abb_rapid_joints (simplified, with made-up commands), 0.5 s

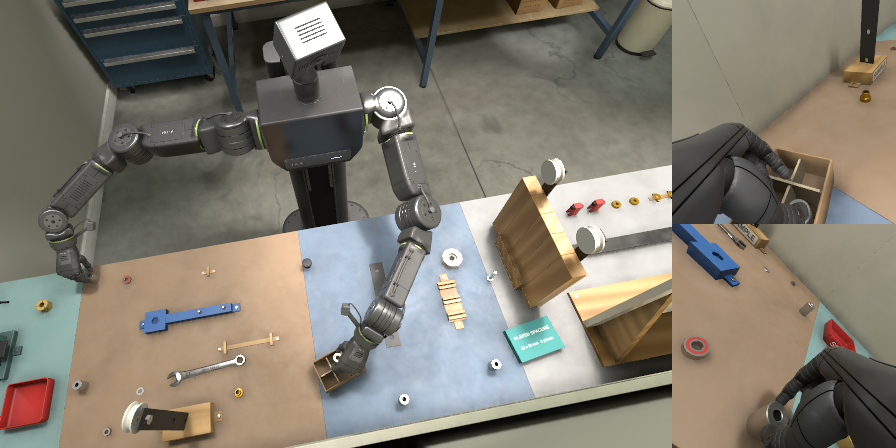R joints 109 107 -120 56 127 -53 -64, 284 -745 39, 4 -3 -100, 100 -3 4, 12, tips 13 21 104, 13 55 106, 6 36 57, -8 35 50, -18 34 46. L joints 67 9 -58 53 73 -56 13, 658 -45 72, -19 -39 -90, -89 46 -1, 15, tips 13 -20 104, 12 -59 105, 5 -36 62, -9 -35 54, -18 -33 50. Torso joints 700. Base. Camera 828 -27 1098, -48 4 -88, 17 98 -5
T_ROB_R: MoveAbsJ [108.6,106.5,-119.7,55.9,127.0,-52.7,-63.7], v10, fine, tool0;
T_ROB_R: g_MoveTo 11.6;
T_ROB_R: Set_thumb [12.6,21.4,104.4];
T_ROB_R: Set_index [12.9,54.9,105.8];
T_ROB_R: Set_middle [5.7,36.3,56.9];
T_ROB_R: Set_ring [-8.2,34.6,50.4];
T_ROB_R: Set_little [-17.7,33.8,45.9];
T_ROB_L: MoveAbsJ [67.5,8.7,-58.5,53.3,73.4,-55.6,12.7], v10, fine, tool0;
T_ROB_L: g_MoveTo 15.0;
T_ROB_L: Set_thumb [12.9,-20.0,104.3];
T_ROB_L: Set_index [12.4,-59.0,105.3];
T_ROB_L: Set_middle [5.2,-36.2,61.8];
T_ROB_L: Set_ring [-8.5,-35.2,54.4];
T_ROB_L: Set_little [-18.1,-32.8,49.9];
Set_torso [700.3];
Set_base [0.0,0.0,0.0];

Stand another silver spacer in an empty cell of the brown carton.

T_ROB_R: MoveAbsJ [102.2,110.2,-104.8,68.0,116.6,-56.7,-52.7], v150, fine, tool0;
T_ROB_R: g_MoveTo 0.0;
T_ROB_R: Set_thumb [13.6,26.4,103.4];
T_ROB_R: Set_index [13.6,49.2,104.5];
T_ROB_R: Set_middle [5.7,36.3,57.5];
T_ROB_R: Set_ring [-8.3,34.7,50.3];
T_ROB_R: Set_little [-17.3,33.9,45.9];
T_ROB_L: MoveAbsJ [66.7,18.4,-57.6,63.2,68.3,-57.0,24.6], v150, fine, tool0;
T_ROB_L: g_MoveTo 14.7;
T_ROB_L: Set_thumb [12.6,-19.6,104.2];
T_ROB_L: Set_middle [4.7,-36.3,61.7];
T_ROB_L: Set_ring [-8.5,-33.6,55.6];
T_ROB_L: Set_little [-17.8,-32.9,50.0];
